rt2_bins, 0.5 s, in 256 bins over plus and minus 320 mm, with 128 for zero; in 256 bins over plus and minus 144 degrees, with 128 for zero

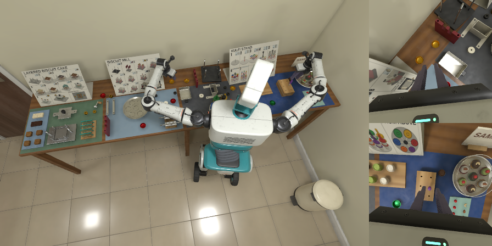R 597 -504 949, 15 4 -99, 21 -98 -1, 32. L 505 456 964, 33 -18 -93, -47 -88 0, 26. Base. Camera -494 247 2175, 45 6 -89, 10 -100 -2

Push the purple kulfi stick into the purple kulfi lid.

0 128 129 123 128 128 128 191 128 128 128 128 128 128 204 128 128 128
